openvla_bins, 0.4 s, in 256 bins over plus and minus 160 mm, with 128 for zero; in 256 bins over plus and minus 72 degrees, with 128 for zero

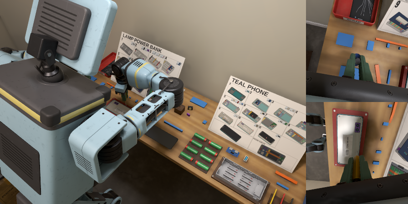R -146 -25 1329, 0 67 75, 29 -71 64, 13. L -377 -146 1464, 26 34 90, 81 43 -39, 10. Base. Camera 1075, -1 -67 -75

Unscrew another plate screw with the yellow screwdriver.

102 115 140 128 186 194 0 128 128 128 128 128 128 0 128 128 128
